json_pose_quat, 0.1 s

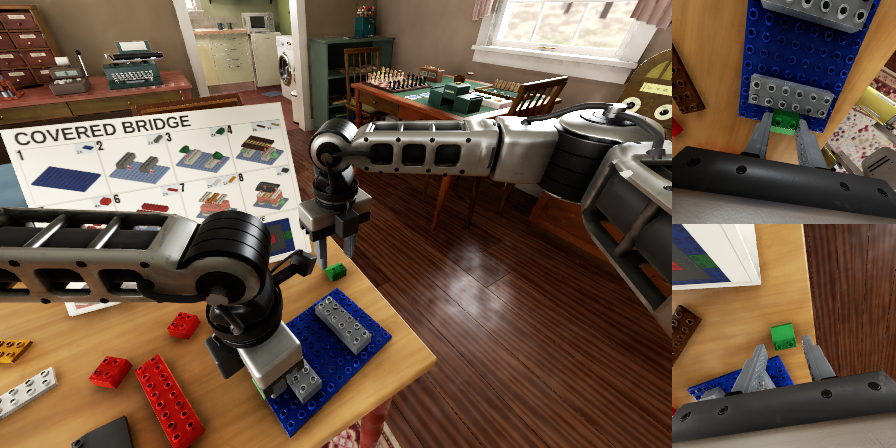R 474 -125 49, -1 0 -100, 27 -96 -1, 46. L 302 14 38, 0 0 -100, -90 -44 0, 30. Base. Camera 123 -24 407, 76 -22 -62, -28 -96 0
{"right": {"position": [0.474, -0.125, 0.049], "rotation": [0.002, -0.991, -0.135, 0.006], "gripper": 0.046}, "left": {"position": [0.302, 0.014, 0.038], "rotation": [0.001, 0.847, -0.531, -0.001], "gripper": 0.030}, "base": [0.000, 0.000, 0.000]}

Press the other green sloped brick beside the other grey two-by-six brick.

{"right": {"position": [0.474, -0.125, 0.038], "rotation": [0.004, -0.991, -0.136, 0.000]}, "left": {"position": [0.305, 0.012, 0.035], "gripper": 0.020}}
